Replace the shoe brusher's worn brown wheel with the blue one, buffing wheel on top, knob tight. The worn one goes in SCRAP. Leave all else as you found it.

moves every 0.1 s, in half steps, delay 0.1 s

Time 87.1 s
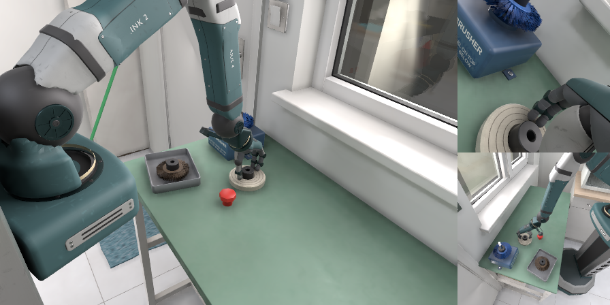C532 R521645453500600500566500575052t515513624i521580625m504581625e488507411

hold
Rt500512500i500488500m500488500
hold
R498496501t500511500i500488500m500488500
R498492501t500504500i499500500m500495500
R500476500t501504499i499496499m500499499
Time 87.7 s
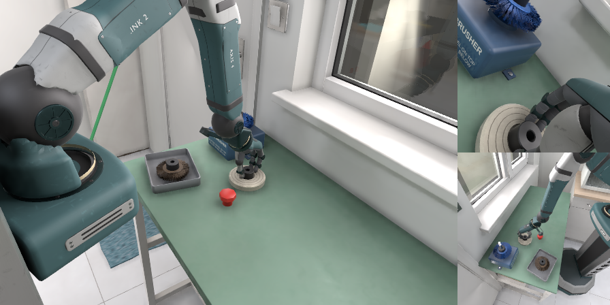C532 R521644453500600500566500575033t515522624i522570626m504570626e488507411

R500456500t502518496i499489497m500496498
R499430506t503529490i500480494m500491496
R497410517500496500500t503532489i499478493m500490496
R494404533500494500500t503532488i499476492m500488496
R491406550500492500500t503531489
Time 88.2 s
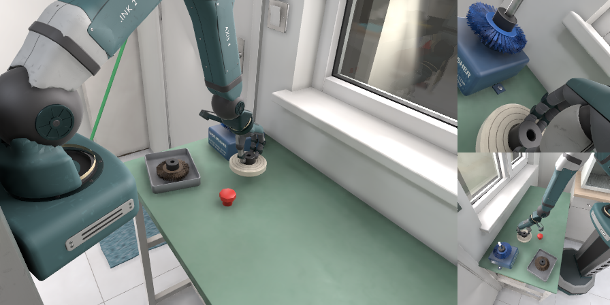C532 R520630455500600500566500575030t515525624i522570625m504569625e482496405

R489410561498490501500m501488496
R488414567498490501500
R487416570500490500500i498478493
R486418571500490500500t502531489i498479493
R485426576500490500500
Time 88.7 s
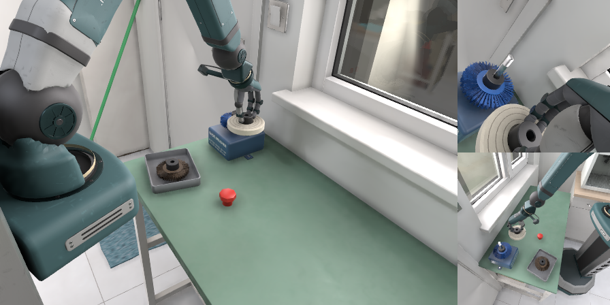C532 R518606471500600500559500581029t515524624i522569625m504568625e471485400

R484440586500488500500t502529490m501490497
R483468592500488500500
R481492593502488499500
R486508575502492499500
R491510550500496500500i499480493
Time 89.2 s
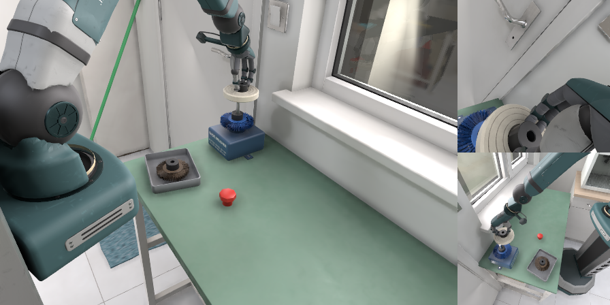C532 R514593494500600499549500587030t515524624i521569625m504568625e468488406

R493506525i499480494
R496502508502500499500
hold
hold
R502500499t502528491
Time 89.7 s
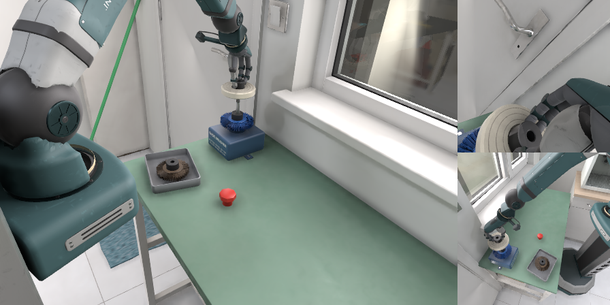C532 R512595501500600500547500588030t515524624i521569625m504569625e468492410

R502504499
R502506499500500500500
R502508499
R500508500
R500510500
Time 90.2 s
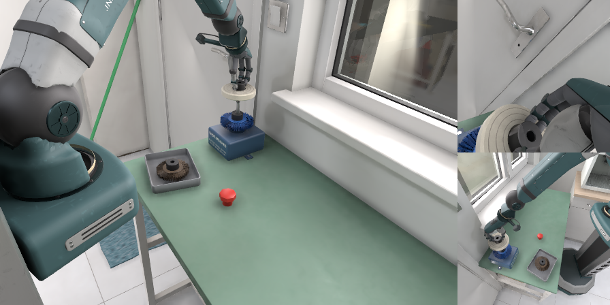C532 R513596501500600500547500588030t515524624i521569625m504569625e468492410

R500512500
R500514500
R499524498
R499534498
R500544500
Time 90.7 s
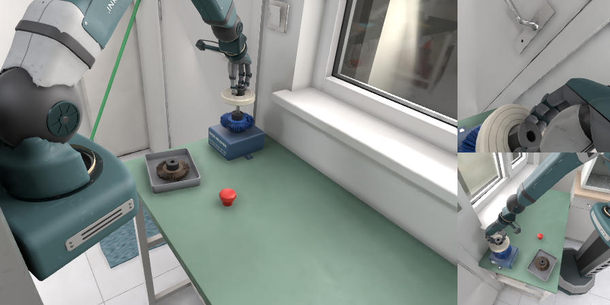C532 R513601501500600500547500588030t515524624i521569625m504569625e469494412

R502550499
R502540499
R500526500
R499514498
hold
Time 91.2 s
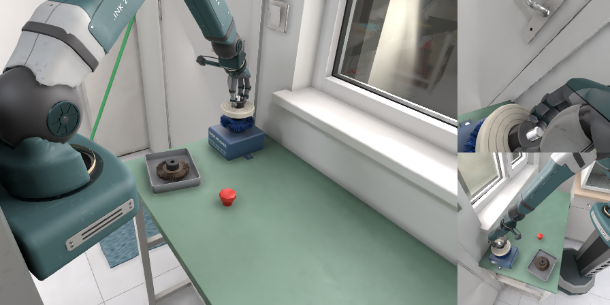C532 R513611501500600500547500588030t515524624i521569625m504569625e471499416

hold
Rt501521494i500485496m500492497
Rt500507498i500495499m500497499
Rt500499500i500501500m500501500
Rt500497500i499503500m500503500
Rt500495500i499505500m500505500
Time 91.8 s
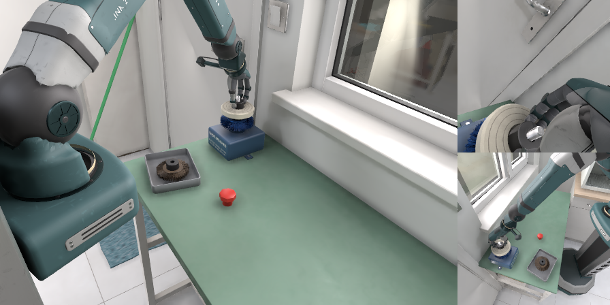C532 R513612501500600500547500588033t514522624i521571626m504570625e471500416

Rt501484500i499516500m500517500
Rt501487500m500514500
Ri500508500m500508500
Rt500498500
Ri501499500
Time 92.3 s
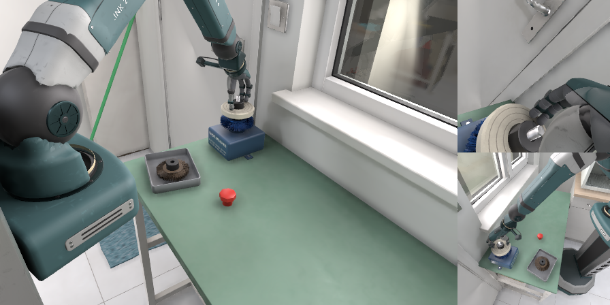C532 R513612501500600500547500588062t515508624i521586626m504585626e471500416

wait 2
R500494500
R500478500
R500458500
R501442497
R499436491
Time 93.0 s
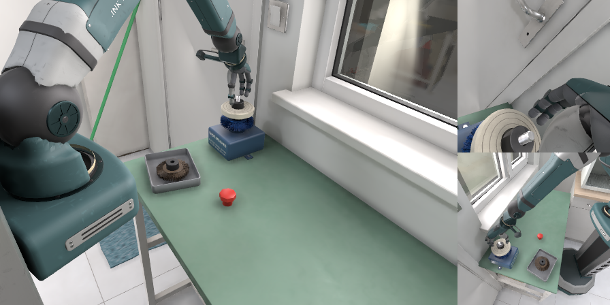C532 R513605501500600500547500588062t515508624i521585626m504585626e471497414

R498452470500502500500
R497476446500504500500
R494500421500506500500
R491518406500508500500
R491536402498508501500
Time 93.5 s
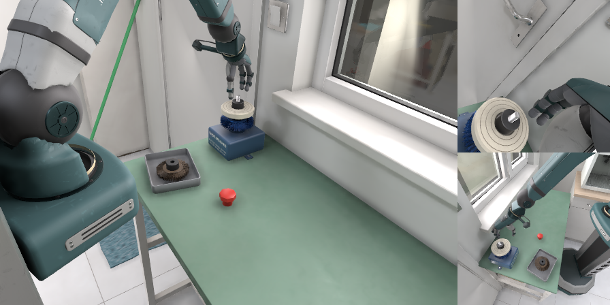C532 R512598487500600501551499586062t515508624i521585626m504585626e467487405

R494550402498508501500
R495556404498510501500
R493556405500510500500
R493556405500510500500
R494558407498512501500
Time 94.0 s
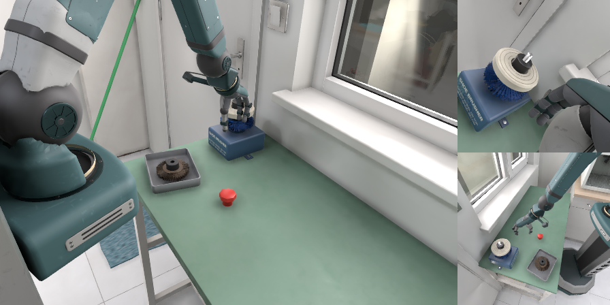C532 R509612461500600501558499581062t515508624i521585626m504585626e469483399

R496560406498512501500
R494558407500512500500
R495554409500514500500
R495550416498514501500
R497540432498510501500
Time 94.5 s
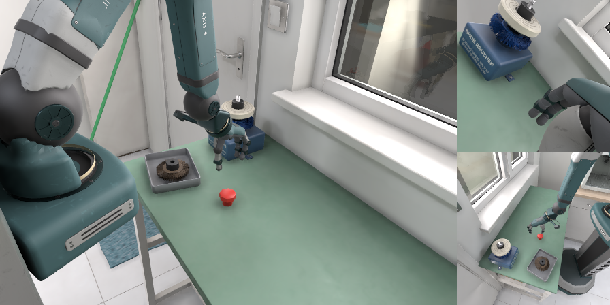C532 R507627436500600501568500574062t515508624i521585626m504585626e477487399

R500528454499506498500
R500514476499504498500
hold
hold
hold
R502516499
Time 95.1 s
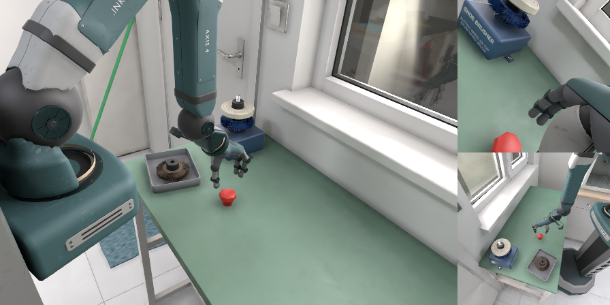C532 R506632428500600500571500571062t515508624i521585626m504585626e483492399

R502532499500500500500
R500546500
R500550500
R500546500
R502536499
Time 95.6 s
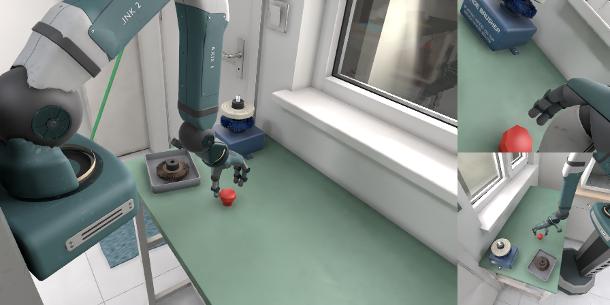C532 R506641428500600500571500571062t515508624i521585626m504585626e488500404

R500520500
hold
hold
hold
Rt500512500i500490500m500488500
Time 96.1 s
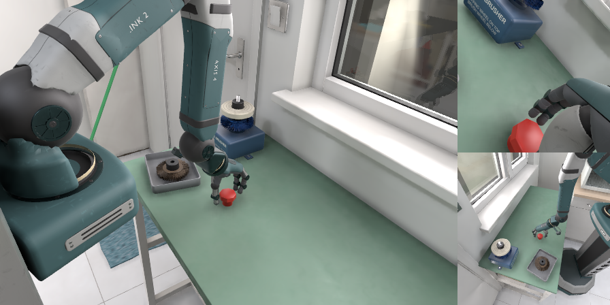C532 R506646428500600500571500571062t515508624i521585626m504585626e490505407

hold
Rt500511500i500489500m500487500
Rt500510500m500494500
Rt500499499i500498499m500498499
Rt501511498i499492498m500495498
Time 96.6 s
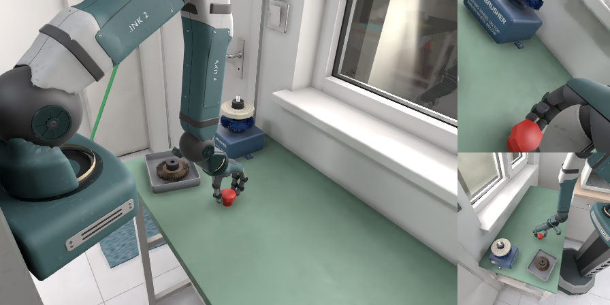C532 R506646428500600500571500571041t515518625i521575626m504573626e490505407

Rt502524494i499484496m501491497
Rt503534489i499479494m501488496
R500498500t502533490
R502496499t501527493i499482496m500489497
R502486499t501523494i499484496m500490497
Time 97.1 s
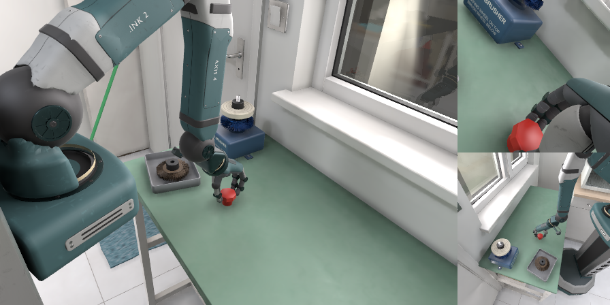C532 R506646428500600500571500571038t516520624i521573625m504573625e490505407

R500470500
R499446506t501524494
R499424513500498500500
R503414529500494500500
R505418553500490500500
